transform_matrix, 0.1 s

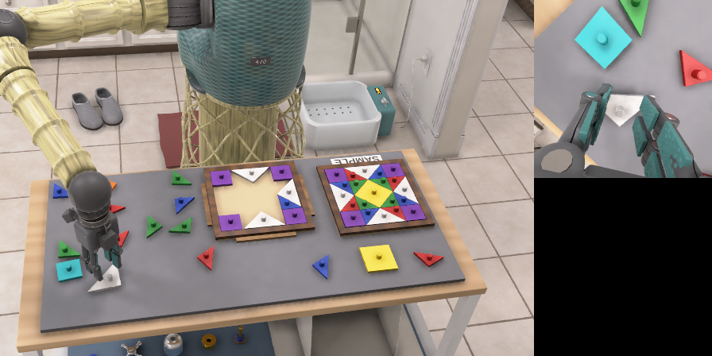R 772 -461 906, 0 0 -100, -60 80 0, 40. Base. Camera 1800 -341 2124, -71 17 -68, 18 98 6
matrix: -0.800 -0.600 -0.004 0.772 -0.600 0.800 0.002 -0.461 0.002 0.004 -1.000 0.906; gripper: 0.040
base: 0.000 0.000 0.000

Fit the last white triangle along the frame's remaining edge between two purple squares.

matrix: -0.800 -0.600 0.004 0.773 -0.600 0.800 -0.006 -0.461 0.000 -0.007 -1.000 0.901; gripper: 0.030
